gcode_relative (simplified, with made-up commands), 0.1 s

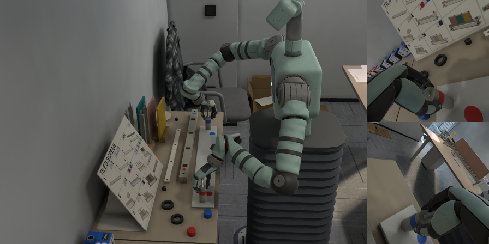R 363 -279 79, 0 1 -100, -94 -34 0, 25, tips 12 18 105, 18 55 106, 4 55 106. L 358 293 75, 0 0 -100, -81 -58 0, 25, tips 13 -19 105, 18 -56 106, 4 -56 106. Base. Camera 247 1645 1146, 11 -86 -49, -99 -10 -4

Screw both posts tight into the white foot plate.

T1 G91 G1 X0.0 Y0.0 Z0.0 A0.0 B0.0 C0.0 S7.5
T1 M100 (thumb) 1.0 7.2 -3.1
T1 M100 (index) -0.1 -4.5 -3.0
T1 M100 (middle) 0.0 -2.3 -1.9
T2 G91 G1 X0.0 Y0.0 Z0.0 A0.0 B0.0 C0.0 S7.5
T2 M100 (thumb) 1.0 -8.0 -3.1
T2 M100 (index) 0.0 5.0 -2.4
T2 M100 (middle) 0.0 3.0 -1.0
